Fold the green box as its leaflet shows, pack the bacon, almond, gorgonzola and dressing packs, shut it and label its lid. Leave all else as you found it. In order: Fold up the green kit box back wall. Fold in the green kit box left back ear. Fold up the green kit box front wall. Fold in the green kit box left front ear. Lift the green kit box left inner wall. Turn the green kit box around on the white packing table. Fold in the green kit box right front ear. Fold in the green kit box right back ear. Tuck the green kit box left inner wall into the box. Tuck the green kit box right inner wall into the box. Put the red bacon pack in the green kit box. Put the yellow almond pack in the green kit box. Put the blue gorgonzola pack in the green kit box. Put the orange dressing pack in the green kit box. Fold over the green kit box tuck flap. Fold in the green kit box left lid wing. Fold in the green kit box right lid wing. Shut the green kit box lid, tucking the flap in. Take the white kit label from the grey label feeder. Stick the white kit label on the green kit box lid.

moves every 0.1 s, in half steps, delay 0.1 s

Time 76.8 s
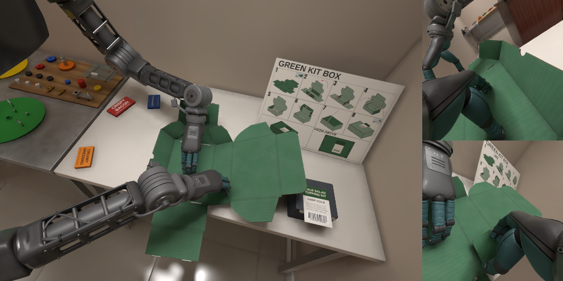C552 R509646322519598510587479544049t515515624i521579625m504578625r487579622e400596260 L489657355501600495511505599096t515516620i521396625m504395625r488395621e423613433

R422458472504486496500
R404464486515480492500t500505500i500495500m500495500r500495500
R430470483531486500500t501507499i500495499m500498499
R475470470545496509500t501518497i499490498m500495499
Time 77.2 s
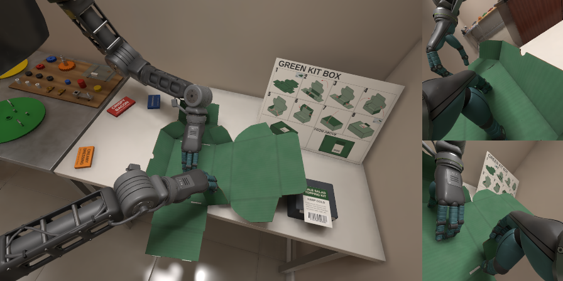C552 R496639318521597515583474549047t515516624i521578626m504577625r487578622e390593250 L489657355501600494511505599096t515516620i521396625m504395625r488395621e423613433

R509468460551504514500t500502500i500498500m500498500
R518472460553506515500t500505500i500496500m500497500
R518474460554506518500t499493502i500503501m500500501
R517476462554508518500
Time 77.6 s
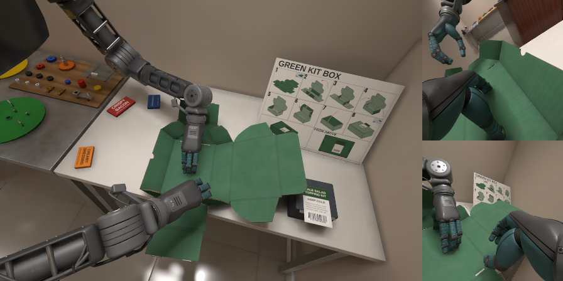C552 R494632312514588546585466539032t515525623i521571625m504573625r487574622e386587243 L489657355501600495511505599096t515516620i521396625m504395625r488395621e423613433

R514476462555506516500 Lt500499500
R512478468551506514500t500498500
R508484479533504510500
hold
